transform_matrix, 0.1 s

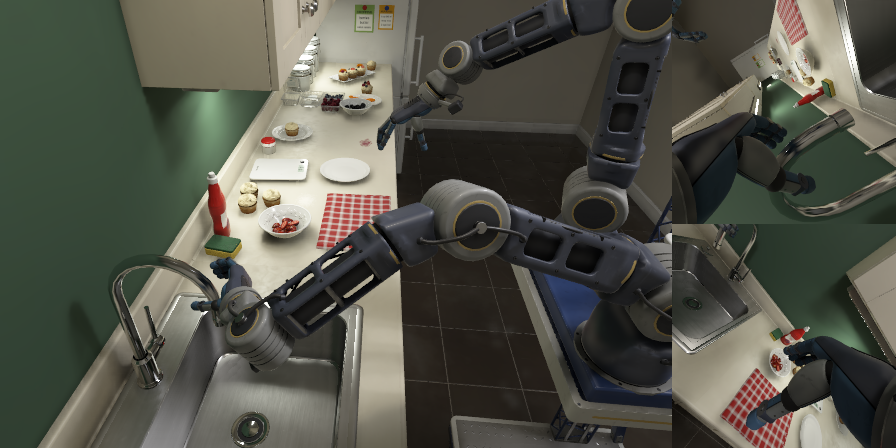R 596 -270 1309, 0 0 -100, 100 0 0, 81, tips 13 -10 103, 18 89 104, 3 90 105, -11 90 102. L 939 135 1205, 89 -27 -37, 25 96 -10, 63, tips 12 -1 105, 16 -77 105, 4 -75 106, -10 -75 103. Camera 664 668 1743, 8 -81 -58, -100 -9 0
right matrix: 0.000 1.000 -0.002 0.596 1.000 0.000 0.000 -0.270 0.000 -0.002 -1.000 1.309; gripper: 0.081; thumb: 0.013 -0.010 0.103; index: 0.018 0.089 0.104; middle: 0.003 0.090 0.105; ring: -0.011 0.090 0.102
left matrix: -0.379 0.252 0.890 0.939 0.006 0.963 -0.270 0.135 -0.925 -0.097 -0.366 1.205; gripper: 0.063; thumb: 0.012 -0.001 0.105; index: 0.016 -0.077 0.105; middle: 0.004 -0.075 0.106; ring: -0.010 -0.075 0.103

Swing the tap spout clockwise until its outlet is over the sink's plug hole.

right matrix: 0.000 1.000 -0.001 0.596 1.000 0.000 0.000 -0.269 0.000 -0.001 -1.000 1.309
left gripper: 0.070; thumb: 0.013 0.003 0.104; index: 0.017 -0.080 0.105; middle: 0.003 -0.080 0.105; ring: -0.010 -0.080 0.102
